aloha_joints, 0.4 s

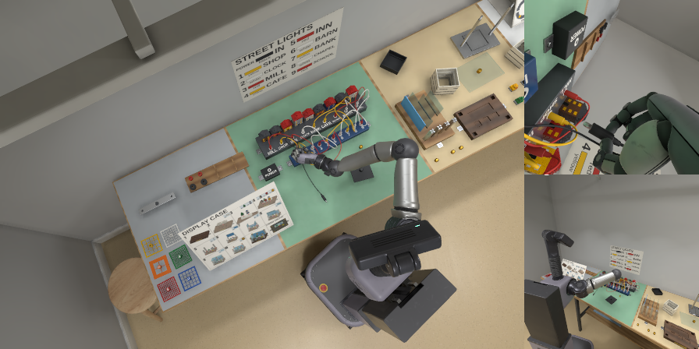R joints 110 49 36 111 -32 45 -107, 597 -152 127, 88 -29 -39, 39 90 21, 1, tips 13 28 90, 16 46 91, 5 38 53, -8 37 47. Torso joints 759. Base. Camera 193 222 1687, 26 -11 -96, -66 -74 -9
[1.924, 0.856, 0.620, 1.944, -0.567, 0.788, -1.867, 0.01, 0.013, 0.028, 0.090, 0.016, 0.046, 0.091, 0.005, 0.038, 0.053, -0.008, 0.037, 0.047, 0.759, 0.000, 0.000, 0.000]

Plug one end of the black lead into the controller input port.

[1.819, 0.695, 0.684, 1.842, -0.186, 0.921, -1.861, 0.01, 0.017, 0.048, 0.079, 0.020, 0.029, 0.078, 0.005, 0.038, 0.053, -0.008, 0.037, 0.047, 0.757, 0.000, 0.000, 0.000]
